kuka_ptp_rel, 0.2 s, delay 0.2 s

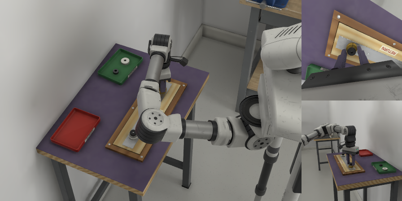R joints -17 105 82 114 73 91 -112, 568 -291 47, 0 -1 -100, -25 97 -1, 33. Torso joints 523. Base. Camera 492 1043 1496, 6 -65 -75, -100 -6 -3

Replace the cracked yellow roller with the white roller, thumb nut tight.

PTP_REL {A1 0.34, A2 -1.89, A3 -1.16, A4 -0.12, A5 1.02, A6 1.87, A7 24.36}
